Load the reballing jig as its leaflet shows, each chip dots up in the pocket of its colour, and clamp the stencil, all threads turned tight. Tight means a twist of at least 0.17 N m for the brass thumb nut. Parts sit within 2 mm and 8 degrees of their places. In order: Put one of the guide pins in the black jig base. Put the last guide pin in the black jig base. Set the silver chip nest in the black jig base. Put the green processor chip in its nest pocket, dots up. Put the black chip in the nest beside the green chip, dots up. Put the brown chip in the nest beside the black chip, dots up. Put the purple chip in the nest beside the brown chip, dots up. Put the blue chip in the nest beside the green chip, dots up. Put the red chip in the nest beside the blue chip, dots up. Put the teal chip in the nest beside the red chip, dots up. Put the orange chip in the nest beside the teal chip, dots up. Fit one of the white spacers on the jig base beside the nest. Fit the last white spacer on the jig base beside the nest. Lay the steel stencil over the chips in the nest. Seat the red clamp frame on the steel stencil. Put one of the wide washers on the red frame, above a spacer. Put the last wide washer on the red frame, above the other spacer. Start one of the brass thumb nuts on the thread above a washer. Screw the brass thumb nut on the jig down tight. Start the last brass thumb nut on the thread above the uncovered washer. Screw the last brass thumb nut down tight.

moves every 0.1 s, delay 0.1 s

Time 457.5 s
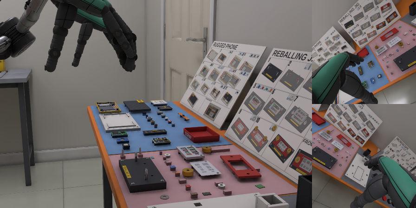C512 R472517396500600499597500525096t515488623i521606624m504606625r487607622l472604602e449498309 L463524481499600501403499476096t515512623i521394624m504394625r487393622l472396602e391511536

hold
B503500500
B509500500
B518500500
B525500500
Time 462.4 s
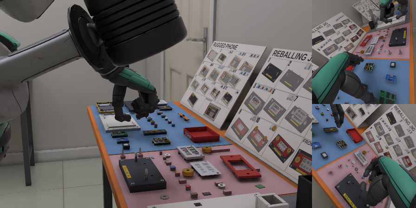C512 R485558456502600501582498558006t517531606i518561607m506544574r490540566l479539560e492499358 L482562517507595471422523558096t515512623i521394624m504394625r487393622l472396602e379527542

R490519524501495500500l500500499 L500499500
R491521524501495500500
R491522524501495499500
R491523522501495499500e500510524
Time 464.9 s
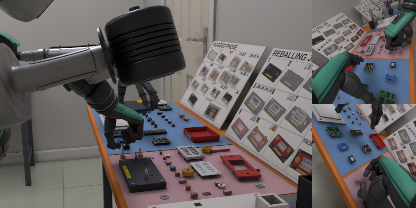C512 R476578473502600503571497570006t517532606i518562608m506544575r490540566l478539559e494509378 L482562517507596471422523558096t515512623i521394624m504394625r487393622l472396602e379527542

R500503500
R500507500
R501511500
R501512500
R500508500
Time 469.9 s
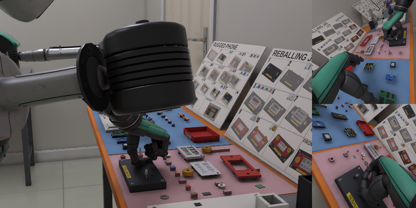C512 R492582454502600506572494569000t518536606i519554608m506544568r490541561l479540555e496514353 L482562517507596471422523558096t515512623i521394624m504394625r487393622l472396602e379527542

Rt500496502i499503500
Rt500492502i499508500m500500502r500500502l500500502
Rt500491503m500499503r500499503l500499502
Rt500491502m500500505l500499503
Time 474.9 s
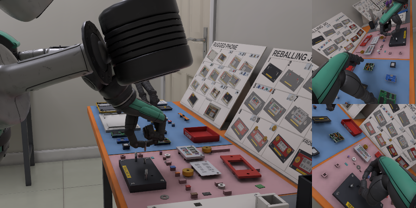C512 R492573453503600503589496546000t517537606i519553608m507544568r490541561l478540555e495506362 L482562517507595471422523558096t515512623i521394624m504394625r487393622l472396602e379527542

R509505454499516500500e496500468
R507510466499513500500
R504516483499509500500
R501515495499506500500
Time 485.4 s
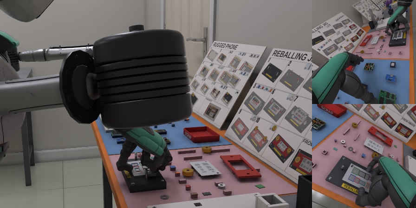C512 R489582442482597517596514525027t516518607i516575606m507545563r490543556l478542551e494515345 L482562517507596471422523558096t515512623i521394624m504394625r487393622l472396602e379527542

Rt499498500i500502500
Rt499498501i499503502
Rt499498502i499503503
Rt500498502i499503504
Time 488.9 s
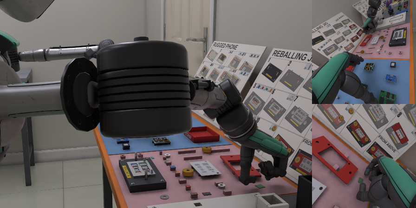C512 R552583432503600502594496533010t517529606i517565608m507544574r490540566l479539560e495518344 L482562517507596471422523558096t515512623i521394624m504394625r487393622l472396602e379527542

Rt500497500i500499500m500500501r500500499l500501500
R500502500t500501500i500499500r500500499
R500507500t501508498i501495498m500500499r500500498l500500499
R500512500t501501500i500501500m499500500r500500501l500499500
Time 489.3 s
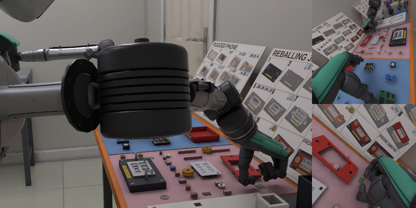C512 R552584432503600502594496533011t517527606i518563607m507543574r490540566l479539560e495518344 L482562517507596471422523558096t515512623i521394624m504394625r487393622l472396602e379527542

R500509499t501501500r500500501
Rm500500501l500500501
R499503499499500500500
Rt500498502
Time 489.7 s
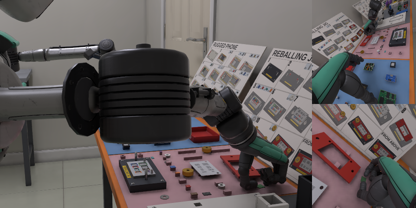C512 R552587432504600502594496533006t518532605i518563607m506543574r490540566l478539560e495520344 L482562517507596471422523558096t515512623i521394624m504394625r487393622l472396602e379527542

Ri499501501
Rt500500502i500499501
Rt500503502i500496501
hold
Rt500503501i501495501
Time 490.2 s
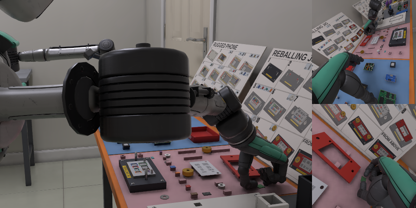C512 R552587432504600501594496533005t518533606i518561608m506543574r490540566l478539560e495520344 L482562517507596471422523558096t515512623i521394624m504394625r487393622l472396602e379527542

Rt500503500i501495500
Rt500500499i500499499
Rt500503498i500496498m500500498r500500498l501500498
Rt501506497i501494496m500500497r500500497
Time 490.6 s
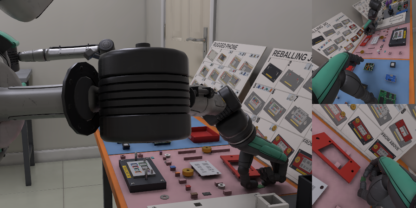C512 R552587432504600501594496533003t518533606i518559608m506543574r490540566l478539560e495519344 L482562517507596471422523558096t515512623i521394624m504394625r487393622l472396602e379527542

Rt501507497i501493497m500500497l501500497
Rt501507497m500500497r500500497l501500497
Rm500500497r500500497
Rm500500497r500500497l501500498
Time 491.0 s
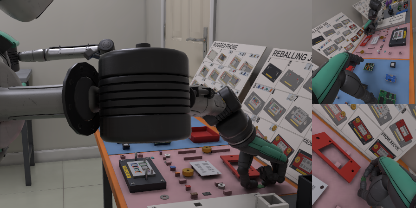C512 R552587432504600501594496533003t518534606i518560607m507544570r490540563l479539556e495520344 L482562517507596471422523558096t515512623i521394624m504394625r487393622l472396602e379527542

Rm500500497r500500497l500500498
R500503500
R499495500t500506498i501494497m500500497r500501497l500500498
R495487501500501500500t500505498i501494498m500500497l500501498
R481483505500502500500i501495498m500500497r500501498e498488498
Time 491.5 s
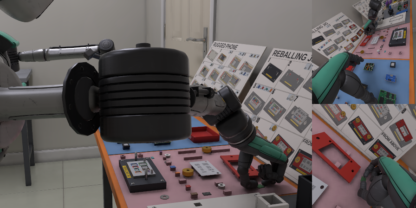C512 R552585432503600501594496533003t518533606i518559608m507544566r490540559l479539553e495519344 L482562517506596471422523558096t515512623i521394624m504394625r487393622l472396602e379527542

R466485509500503500500t501504498m500501498e498487500
R457490513500503500500r500501499l500501499e499490503
R453493514500504500500i501496498m500501499e500491506
R451496515500504501500t500504498r499501499l500501499
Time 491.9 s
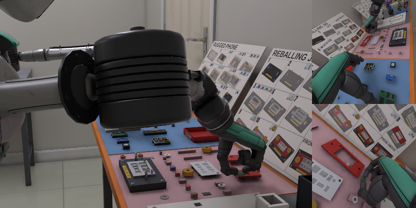C512 R537580436504600502596496529004t518533606i518559608m507545563r490541557l478541552e494514345 L482562517507596471422523558096t515512623i521394624m504394625r487393622l472396602e379527542

R451496515499504501500r499502499
R451495515499503500500m500500501
R451495515500503500500r500501500e502491521
R451496515500504501500
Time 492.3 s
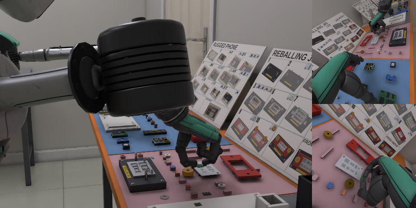C512 R519578441504600501597496524004t518533606i519559608m507545563r490543556l478541551e495513350 L482562517506596471422523558096t515512623i521394624m504394625r487393622l472396602e379527542

R451497514499504501500l500500501
R454499513499503500500
R460501512500503500500e500498530
R472505508
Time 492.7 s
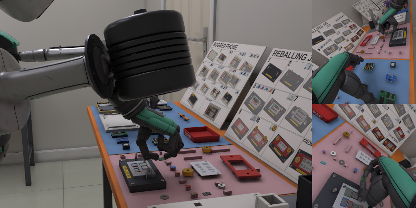C512 R496577448504600501598496518004t518533606i519559608m507545564r490543557l478541552e496510364 L482562517506596471422523558096t515512623i521394624m504394625r487393622l472396602e379527542

R485509504500501501500
R494507502
R499503500
hold
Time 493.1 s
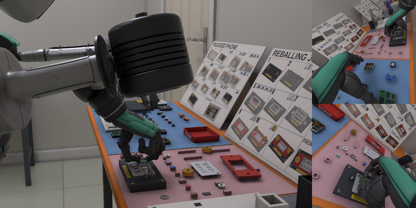C512 R490580450504600501599496517004t518533606i519559608m507545564r490543557l478541552e496511368 L482562517507596471422523558096t515512623i521394624m504394625r487393622l472396602e379527542

hold
R500500499500499500500
R499501499500498500500
R499502499500498500500
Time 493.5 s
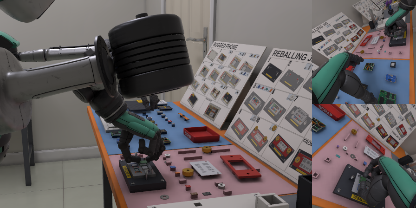C512 R490580449503600501598496518004t518533606i519559608m507545564r490543557l478541552e496511367 L482562517507596471422523558096t515512623i521394624m504394625r487393622l472396602e379527542

R500502500
R500501500
hold
hold
Rt500502499i500498499
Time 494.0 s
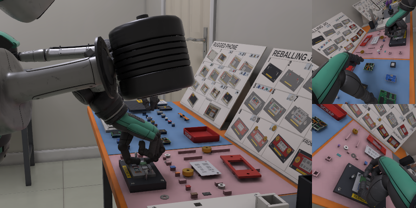C512 R490581449503600501598497519004t518533606i519559608m507545564r490543557l478541552e496512367 L482562517507596471422523558096t515512623i521394624m504394625r487393622l472396602e379527542

Rt500501500i500499500
R500500500t500499500i500501500
Rt500498500i500502500
Rt500496501i500503500
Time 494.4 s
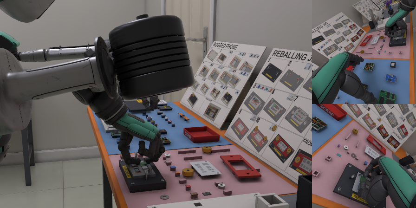C512 R490581449503600501598497519004t518533606i519559608m507545564r490543557l478541552e496512367 L482562517507596471422523558096t515512623i521394624m504394625r487393622l472396602e379527542

Rt500496500i500504500
Rt500496500i500504500
Rt500496500
Rt500499500i499502500m500499503r500498502l501499502
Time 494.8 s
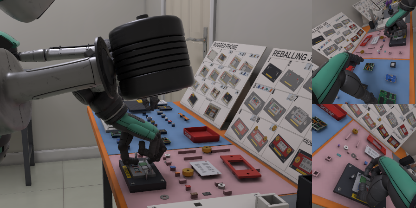C512 R490581449503600501598497519011t518528606i519564608m507545564r490543557l478541552e497512367 L482562517507596471422523558096t515512623i521394624m504394625r487393622l472396602e379527542

Rm500499507r500498504l501499504
R503497497500504500500m500499506l500500503
R508491493500510500500r500499503l500500502
R515490488500519500500m500500502r500500502l500500502
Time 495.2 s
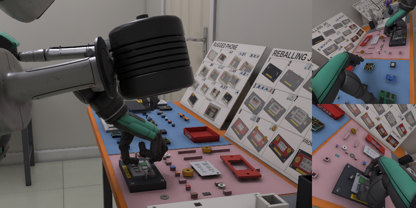C512 R491580449503600501599497515012t518528606i518565608m507544570r490541560l478541555e497512367 L482562517507596471422523558096t515512623i521394624m504394625r487393622l472396602e379527542

R520495484500528500500m500500503r500500502e499499505
R522500481500533500500r500500502e499499507
R524501481499535500500m500500502r500500502l500500502e497490509
R524502481499535500500r500500502e494481512
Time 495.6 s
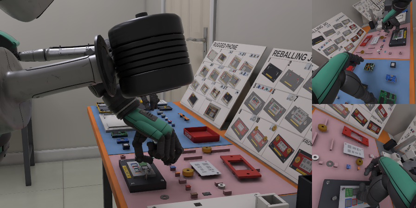C512 R501578440503600499594497467011t518528606i518565608m507543573r490541563l478540557e496510368 L482562517507596471422523558096t515512623i521394624m504394625r487393622l472396602e379527542

R524501482500535500500m500500501r500500502e493479512
R524502481500535500500r500500502l501499501e496490509
R524502481499535500500e500502505
R524502480499535500500e502508503
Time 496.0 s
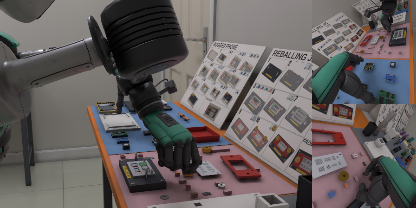C512 R510579433502600497570497428011t518528606i518565608m507543574r490541565l478540559e494505371 L482562517507596471422523558096t515512623i521394624m504394625r487393622l472396602e379528542

R523504480499535500500
R522505482500533500500e502508503
R518507485500528500500e500502506
R512506490500520500500e500502507
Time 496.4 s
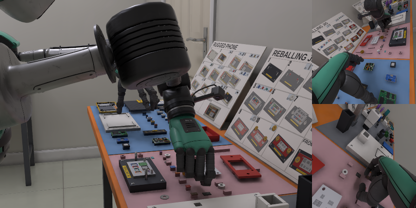C512 R521582424500600496522496403011t518528606i518565608m507543574r490541566l479539559e495508373 L482562517506596471422523558096t515512623i521394624m504394625r487393622l472396602e379528542

R506503496
hold
hold
hold
R500502499t500502500i500499499
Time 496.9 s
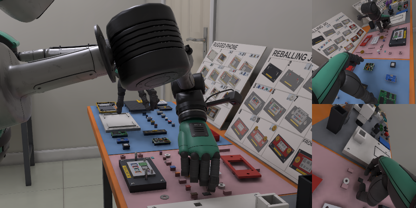C512 R522583423500600496514496401011t518528606i518565608m507543574r490541566l479539559e495509374 L482562517507596471422523558096t515512623i521394624m504394625r487393622l472396602e379527542

R500506498499500499500t500505499i501495498m500500499r500500499
R499511498t500502500i500498500m499500500r500500501
R499512500500500500500t500503499i500497499r500499500
R500508500t501509496i502491496m500500498r500500498l500500498
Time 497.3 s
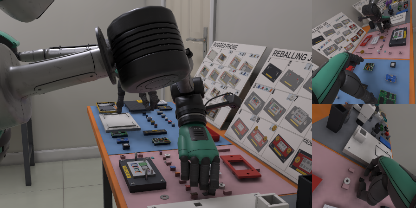C512 R522585423501600495514495401007t518531606i518562607m506543573r490541565l479539559e495510374 L482562517507596471422523558096t515512623i521394624m504394625r487393622l472396602e379527542

Rt500499501i500499500m500500501r500500501l500500501
Rt500503500i500496499m500500499r500500499l500500499
Rt499496503i498506504m500500502r500500501l500500501
Rt500497503i500501503
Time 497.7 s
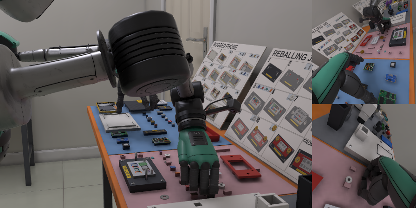C512 R522587423500600496514496401001t518535604i519558606m506543573r490540565l479539559e496511374 L482562517507596471422523558096t515512623i521394624m504394625r487393622l472396602e379527542

Rt500502502i500498502r500500501
Ri500502501
hold
Rt500503501
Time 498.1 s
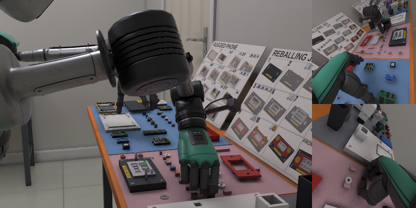C512 R522587423501600496514495401000t518535606i519558607m506543574r490540566l478539559e496511374 L482562517507596471422523558096t515512623i521394624m504394625r487393622l472396602e379527542

hold
Rt500502501
Rt500502501
hold
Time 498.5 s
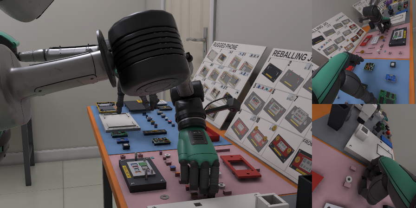C512 R522587423501600496514496401000t518537606i519561607m506543574r490540566l478539559e496511374 L482562517507595471422523558096t515512623i521394624m504394625r487393622l472396602e379527542

hold
Rt500497500
Rt500500499i500497499m500500499r500500499l501500499
Rt501504498i501494498m500500497r500500497l501500497
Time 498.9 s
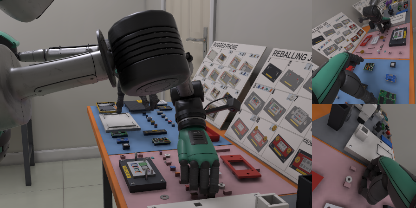C512 R522587423501600496514496401000t518538606i519560607m506543574r490540566l478539559e496511374 L482562517507595471422523558096t515512623i521394624m504394625r487393622l472396602e379527542

Rt501506498i501494498
Ri501495498m500500497r500500497
Rt500504499i500496499m500500497r500500497l500500498
Rm500500497l500500498
